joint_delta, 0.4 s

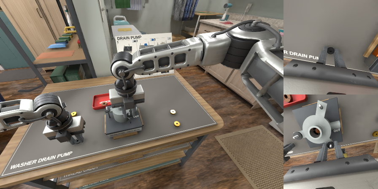R joints 99 17 -103 100 -83 78 -103, 400 -14 118, 0 0 -100, 8 -100 0, 23. L joints 80 55 -100 116 -103 76 -112, 377 213 22, 0 0 -100, 7 -100 0, 23. Torso joints 367. Base. Camera 122 -15 467, 73 -13 -67, -18 -98 0

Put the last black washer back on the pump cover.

R500500500500500500500495 L519507513513521522500495 B500500500
